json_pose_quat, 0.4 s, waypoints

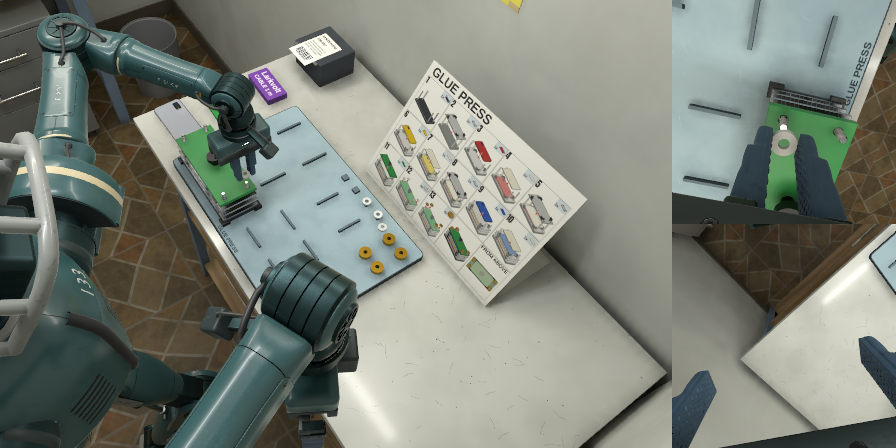R 404 -102 437, 0 0 -100, 0 100 0, 110. L 299 435 140, 0 0 -100, -87 -50 0, 19. Base. Camera 393 -297 1054, 7 54 -84, 100 -8 4
{"right": {"position": [0.404, -0.102, 0.437], "rotation": [0.000, 0.001, 1.000, 0.000], "gripper": 0.110}, "left": {"position": [0.299, 0.435, 0.140], "rotation": [0.001, 0.865, -0.501, 0.001], "gripper": 0.019}, "base": [0.000, 0.000, 0.000]}

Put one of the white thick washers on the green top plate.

{"left": {"position": [0.299, 0.435, 0.123], "gripper": 0.013}}
